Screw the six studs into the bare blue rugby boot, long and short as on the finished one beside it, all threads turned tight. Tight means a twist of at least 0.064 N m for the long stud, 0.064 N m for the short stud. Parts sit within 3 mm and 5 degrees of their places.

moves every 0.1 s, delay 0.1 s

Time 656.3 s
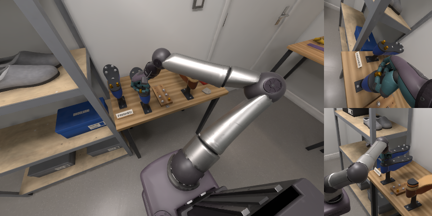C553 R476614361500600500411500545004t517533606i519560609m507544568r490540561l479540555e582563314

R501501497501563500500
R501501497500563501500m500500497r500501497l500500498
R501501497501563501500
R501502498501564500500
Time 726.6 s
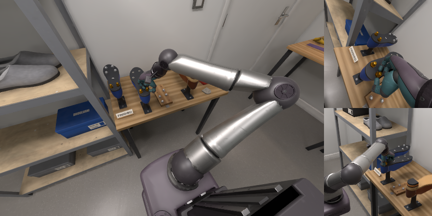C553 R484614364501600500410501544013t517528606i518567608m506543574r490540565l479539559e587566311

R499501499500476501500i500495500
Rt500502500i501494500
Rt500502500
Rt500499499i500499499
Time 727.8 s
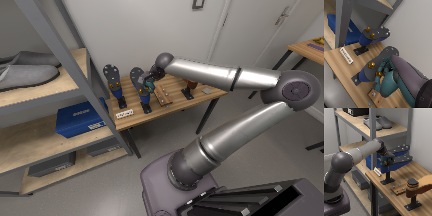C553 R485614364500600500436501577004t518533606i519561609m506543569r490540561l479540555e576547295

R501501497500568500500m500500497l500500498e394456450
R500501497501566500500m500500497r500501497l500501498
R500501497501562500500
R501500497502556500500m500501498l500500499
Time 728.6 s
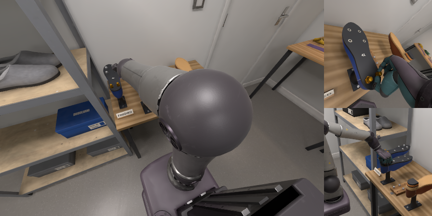C553 R485614363500600500552500586005t518533606i518561609m506544564r490541557l478540552e514529267

R502500500500460500500t500493501i500506500m500499503r500500502l501500502e590497529
R501501501500447500500t499496500i499504499m500500506r500500503l501499503
R500500501500438500500i499502499m500500506r500500504l501498503
R499499501500434501500m500500506r500500504l501498503
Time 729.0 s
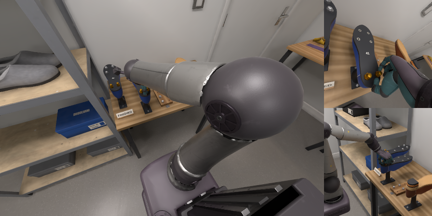C553 R486615364500600499521501598013t518527607i518567608m507543568r490541560l479540554e535528274

R499499501501434501500
R500500502501436501500r500500502l500500502
R500500502501436501500r500500502
R500501501500435500500m500501501
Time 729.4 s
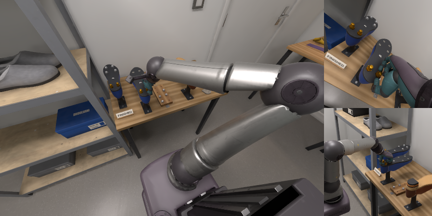C553 R485614364500600499451501587013t517527606i517567608m507543573r490541564l479538558e571543291

R499501501500432500500l500501501e543599581
R499501500500432500500t501505500i501495500r500499501l500501501e518587575
R499501500500448501500r500499501
R499501499500469501500
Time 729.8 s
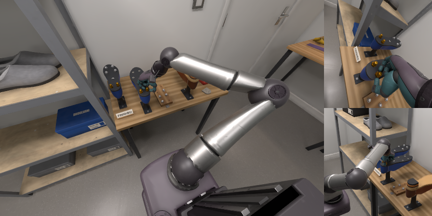C553 R484614364501600500409501541013t517527606i517567608m507544574r490541565l479539559e588572316

Rt500502500i500495500
Ri500495500
R500499499500498500500t500496500i500498500
Rt500500499i500498498m500500499
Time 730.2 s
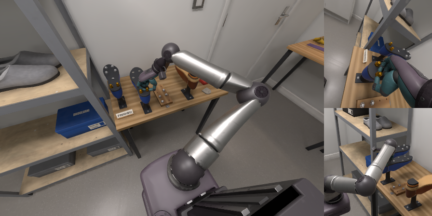C553 R484615364500600500400500505006t518532607i518561608m507544574r490540566l478539559e587580323

Rt500504498i501495497m500500497r500500497l501500497
hold
R501500499501504500500t500505498i501494497m500500497r500500497
R501500499501524500500t500501499i500497498m500500497r500500497l501501498
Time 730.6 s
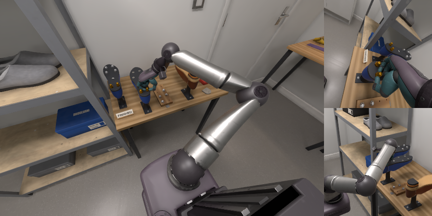C553 R484615364500600500400500504005t518532606i518561608m507544572r490540564l479539557e587580323

R502500499500545500500m500500497r500500497l501501498
R502500498500560500500m500500497l500500498
R502500498500565501500t500502499i501495498m500500497r500500497l500500498
R501500498501565501500t500503499i501493497m500500497l500500498
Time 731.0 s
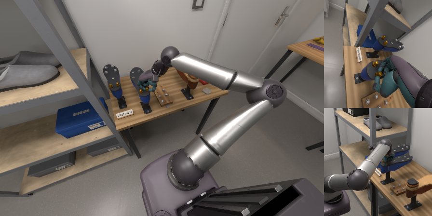C553 R484615364501600500409501541006t518532605i518561608m507544568r490540561l479540555e587566311

R501501498501564501500t500504498i501492496m500500497r500501497l500501498e417415421
R501501498501565500500t501505498i502491495m500500497l500501498
R501502497501567500500e393446440
R501502497501568500500t500506497i502489494m500501498r499501499l500501499
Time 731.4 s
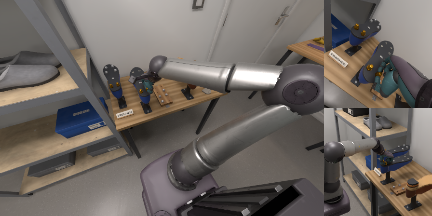C553 R485614364500600499458501591005t518533605i518561608m507544565r490541558l479541552e565538286

R501502497501565500500t500507497
R501501497501561500500r499501499
R501501497501550500500t500504499i501494498
R501501498501532500500t500501500i500499500m500499501r501500500
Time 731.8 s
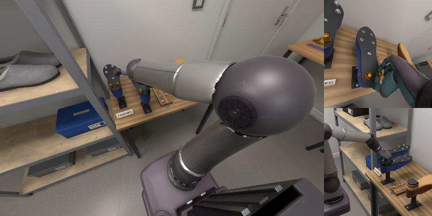C553 R485614364500600499528501596005t518533605i518561608m507545563r490542557l478542551e530528272

R501501498501509500500t500498501i500502500
R502501499500483500500t500495502i500504500
R502501500500464500500t500495500i500504499e580497526
R502500501500450500500i500503500
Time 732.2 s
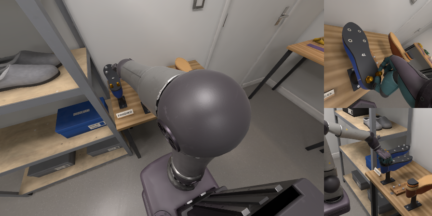C553 R485614363500600500546500589008t518531606i518563608m507544564r491541557l478542551e518529268

R500500501500440500500m500500501r499499502l500499501e617519544
R499499501500435501500i500502501
R499499501501434501500m500500501
R500500501501436501500i499501500
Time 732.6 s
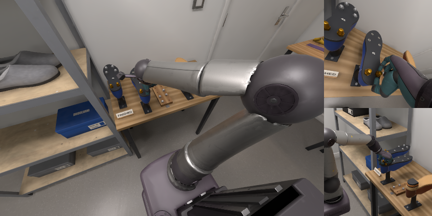C553 R485615364501600499487501599012t518528605i518566608m507544564r490541558l478541552e553533281

R500500501501436500500m500500504r500500502l500500502
R499501501500436500500t499499501m500500506r500500504
R499501502500433500500i500499500m500500506r500499504l501499505e546598580
R499501501500431500500t500503501i501496500m499500506r500500506l501498506
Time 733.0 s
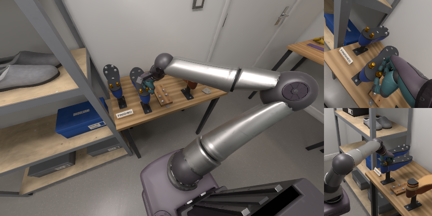C553 R485614364501600500425501567013t518528605i517567608m507544568r490540560l478541554e582555302

R499501500500445501500t500505501i501495500l501499505e505564557
R499501499500465501500i501495500m500500503
Rt500503500i500495500
Rt500499500i500495500
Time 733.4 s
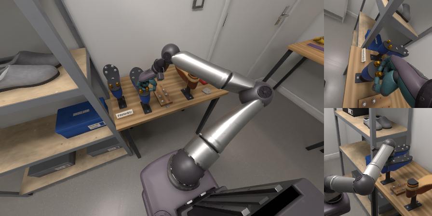C553 R484615364500600500401500510007t518531607i518563608m506544574r490540566l479539560e587579322

R500500499t500498499i500499499
R500500499500501500500t500502497i501496497m500500498r500500498l500500499
R501500499500517500500t501506496i502493495m500500497r500500497l500500497
R502499499500537500500m500500497l501500497
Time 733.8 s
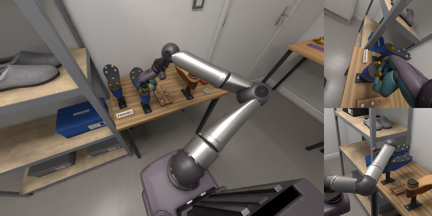C553 R484615364500600500400500505007t517530607i518561608m507544574r490540566l479539560e587580323

R502499498501554500500t500506498i501492496m500500497r500500497
R502499498501563500500m500500497r500500497l501501498e472413425
R502499498501565501500t500505498m500500497l500500498
R502500498501564501500i502491495m500500497r500500497l500500498
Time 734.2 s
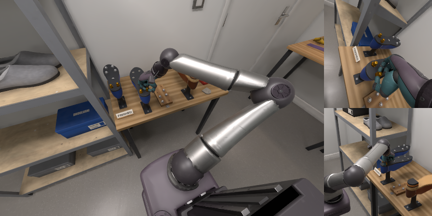C553 R485615364501600500414501551005t518533605i518561608m507544570r490540562l479539556e585561307

R501500498501564501500m500500497l500500498
R501500497501564501500m500500497r500501497l500501498
R501501497501565500500m500500497l500501498e395457449
R501501497501565500500m500500497r500501498l500501498
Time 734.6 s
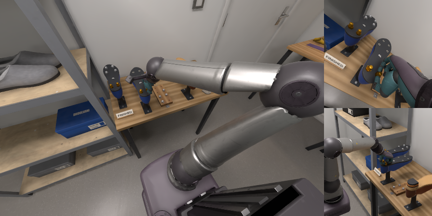C553 R485615364500600499468501595004t518533605i518561608m507544566r490540559l479540554e560535283

R501500497501565500500m500501498r500501498l500501498
R501500497501564500500e374499463
R500500497501558500500t500503500i501494497
R500500498501540500500t499501499i500498499m500499500r500500501l500500501
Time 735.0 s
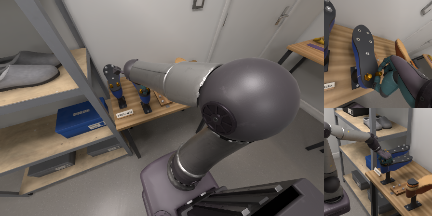C553 R485615363500600499538501592005t519533605i519561608m507545563r490542557l478541551e524528270

Rt500498500i500502500m500499501l500499501
Rt500496500i500504500
R501500499500503500500t500495502i500505500
Rt500497500
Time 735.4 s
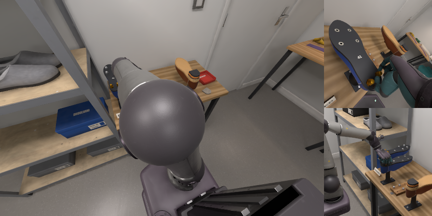C553 R485615363500600500567500574007t518531605i518563608m507544564r490541558l478541552e504531266

Ri499502500
Ri499501500
hold
hold
R502499500500481500500e536492505
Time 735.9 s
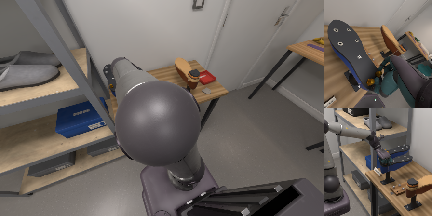C553 R485615363500600500568500573012t519528605i518566608m507544564r490541558l478540552e503531266

R502499501500463500500
R502499501500449500500e607489527
R501501501500444500500t499499500m500500505r500500503l501499502e617500536
R499501501500441500500t499499501m500500506r500499504l501499505
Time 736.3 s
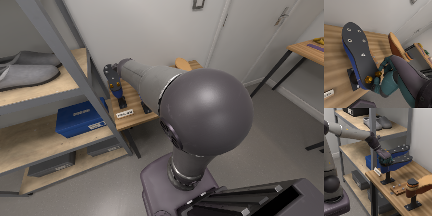C553 R486614364500600500543500590012t519528605i517567608m507544564r490541558l478540552e521528269

R499500501500438501500m500500506
R500499501500437501500m500500505
R500500501501437501500m500500504r500500502l500500502
R500500501501437501500l500500502
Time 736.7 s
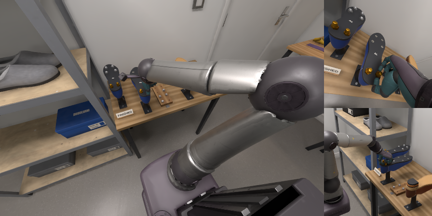C553 R485614364501600499485501599013t518528606i517567608m507544570r490541562l479539557e558535283

R500501501501436500500r500500502
R499501501500435500500m500500501r500500502l500500502
R499501501500434500500r500500502e533593578
R499501500500442501500t500505500i500495500r500500502
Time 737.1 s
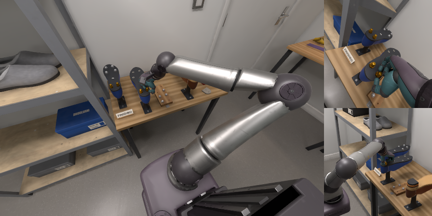C553 R485614364501600500419501559013t518528606i517567608m507544574r490541564l478539559e584559305

R499501500500461501500
hold
R500500499500492500500i501495500
Rt500497500i501495500
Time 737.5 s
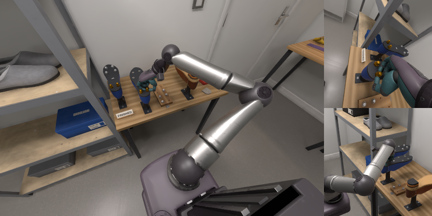C553 R484615364500600500401500513006t518532606i518562608m507543574r490540566l478539560e588579321

Rt500498499i500499499
R500500499500510500500t500502498i500496497m500500498r500500498l501500498
R501499498500532500500t500507497i501493496m500500497r500500497
R502499498501552500500t501508497i502492496m500500497l501500497e493433441
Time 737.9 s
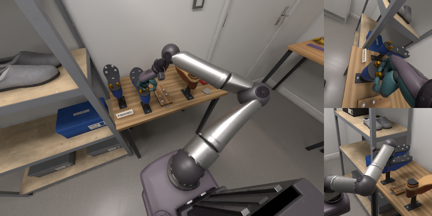C553 R484615364500600500401500512007t518530606i518561607m507543574r490541566l479539560e588579322

R502499498501563500500t501508497i502491496m500500497r500500497
R502500497501566501500t501508497i502490495m500500497r500500497l501500497
R501500497501565501500m500500497e428410422
R501500497501564501500m500500497r500500497l500500498
